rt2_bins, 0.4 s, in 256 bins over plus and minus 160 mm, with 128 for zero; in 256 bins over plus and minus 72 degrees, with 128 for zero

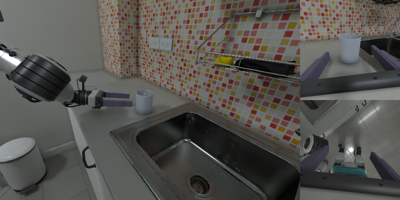R 370 44 556, 0 0 -100, 0 -100 0, 128. L 440 499 257, 93 34 -11, 36 -92 18, 128. Camera 608 -65 537, -10 90 -43, 99 14 5

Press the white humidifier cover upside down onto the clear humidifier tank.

0 128 128 128 128 128 128 0 126 126 121 144 129 126 0
